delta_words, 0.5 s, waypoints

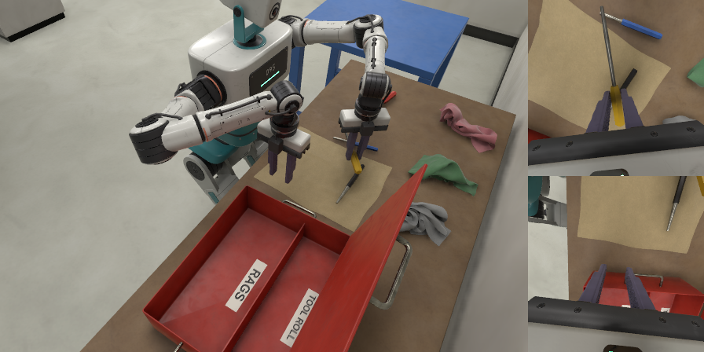R 51 756 651, 0 100 0, 82 0 -57, 40. L 281 802 768, 0 100 1, 100 0 8, 22. Base. Camera 904, 0 76 65, 100 -1 0

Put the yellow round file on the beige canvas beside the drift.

R right 0 tipaway 0 L left 33 down 14 near 38 cw 20 close 21 B500500500
